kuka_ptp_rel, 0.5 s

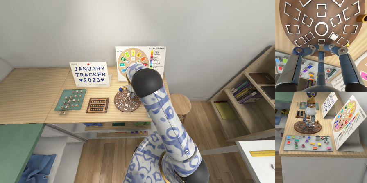R joints -61 47 -19 89 18 48 21, 407 384 52, 0 -2 -100, 97 26 -1, 13, tips 0 -15 146, 14 9 146, -11 6 145. Torso joints 533. Base. Camera 6 179 746, 52 22 -82, 39 -92 0

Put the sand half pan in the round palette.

PTP_REL {A1 -0.02, A2 0.72, A3 -0.04, A4 0.32, A5 1.04, A6 -1.07, A7 -0.96}
GRIP(0.3)
SET_index({index_x 0.4, index_y -2.1, index_z 0.1})
SET_middle({middle_x -0.2, middle_y 0.7, middle_z 1.1})
SET_torso({t1 -1.2})
